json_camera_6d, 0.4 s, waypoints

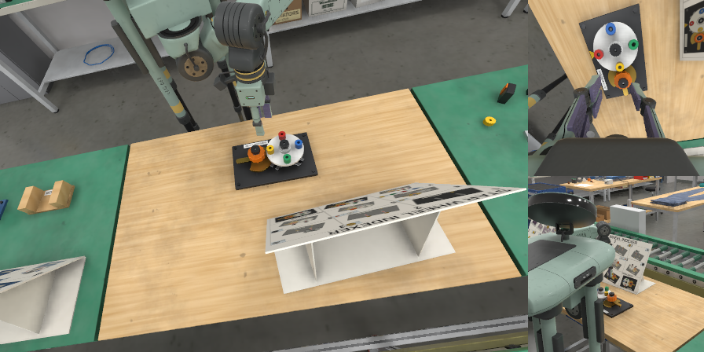R -7 -142 651, 14 48 87, -12 88 -47, 48. Base. Camera 674, -14 -48 -86
{"arm": {"position": [-0.007, -0.142, 0.651], "rotation": [0.983, 0.041, -0.180, -0.121, 0.877, -0.465], "gripper": 0.048}, "base": [0.000, 0.000, 0.000]}

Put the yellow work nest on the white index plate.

{"done": true}
